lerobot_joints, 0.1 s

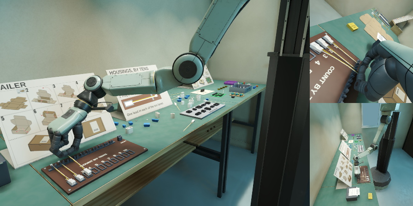R joints 14 22 63 41 -64 -74, 687 -6 808, 13 6 -99, 67 73 13, 0, tips 25 50 128, 27 63 130, 8 54 76, -14 51 68. Torso joints 737. Base. Camera 427 632 1157, -7 -96 -26, -100 8 -2
{"j1.pos": 13.5, "j2.pos": 22.0, "j3.pos": 62.7, "j4.pos": 41.4, "j5.pos": -63.6, "j6.pos": -74.3, "grip.pos": 0, "thumb_x.pos": 25.4, "thumb_y.pos": 49.6, "thumb_z.pos": 128.5, "index_x.pos": 27.4, "index_y.pos": 63.2, "index_z.pos": 130.4, "middle_x.pos": 8.4, "middle_y.pos": 54.0, "middle_z.pos": 76.1, "ring_x.pos": -13.5, "ring_y.pos": 51.2, "ring_z.pos": 67.6, "t1.pos": 737.3, "forward.pos": 0.0, "left.pos": 0.0, "turn_left.pos": 0.0}

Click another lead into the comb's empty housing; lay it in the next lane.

{"j1.pos": 13.4, "j2.pos": 21.6, "j3.pos": 62.8, "j4.pos": 41.4, "j5.pos": -63.0, "j6.pos": -73.9, "grip.pos": 0, "thumb_x.pos": 25.5, "thumb_y.pos": 59.6, "thumb_z.pos": 122.5, "index_x.pos": 27.0, "index_y.pos": 54.5, "index_z.pos": 124.9, "middle_x.pos": 8.4, "middle_y.pos": 53.2, "middle_z.pos": 76.8, "ring_x.pos": -13.5, "ring_y.pos": 50.4, "ring_z.pos": 68.1, "t1.pos": 737.3, "forward.pos": 0.0, "left.pos": 0.0, "turn_left.pos": 0.0}
